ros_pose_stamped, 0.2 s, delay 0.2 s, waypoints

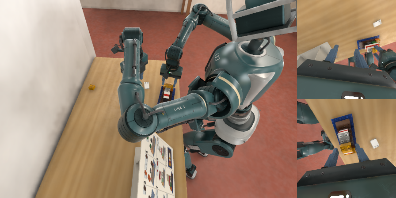R 307 84 142, 1 1 -100, 90 44 1, 52. L 357 298 303, 0 -1 -100, -1 -100 1, 50. Base. Camera 1 650 815, 38 -48 -79, -77 -64 2
right_pose: {position: {x: 0.3072, y: 0.0840, z: 0.1424}, orientation: {x: 0.528, y: 0.850, z: 0.006, w: 0.004}}
right_gripper: {position: 0.0525}
left_pose: {position: {x: 0.3565, y: 0.2982, z: 0.3027}, orientation: {x: 1.000, y: -0.004, z: 0.002, w: 0.006}}
left_gripper: {position: 0.0505}
base: {forward: 0.0000, left: 0.0000, turn_left: 0.000}

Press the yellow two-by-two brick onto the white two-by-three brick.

right_pose: {position: {x: 0.3200, y: 0.0686, z: 0.1624}, orientation: {x: 0.525, y: 0.851, z: 0.002, w: 0.001}}
left_pose: {position: {x: 0.3560, y: 0.2985, z: 0.3026}, orientation: {x: 1.000, y: -0.004, z: 0.002, w: 0.006}}
base: {forward: 0.0001, left: -0.0002, turn_left: 0.000}
